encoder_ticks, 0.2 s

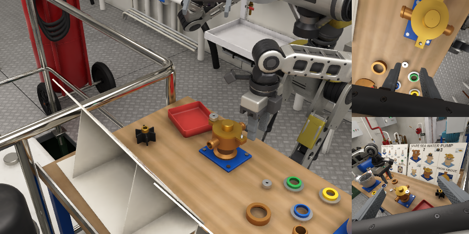R joints 40 36 -16 142 -128 78 24, 423 -97 339, 73 61 -29, 64 -77 -1, 110. L joints 82 37 -73 75 -100 100 -45, 538 231 154, 0 0 -100, -99 -15 0, 40. Torso joints 392. Base. Camera 1190 721 777, -50 -63 -59, -78 63 -1
2501,2457,1871,3667,591,2934,2323,110,2979,2466,1218,2906,914,3186,1538,40,392,0,0,2048

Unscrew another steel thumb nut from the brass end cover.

2501,2457,1872,3667,592,2934,2323,110,2991,2438,1214,2907,920,3193,1462,40,392,0,0,2048
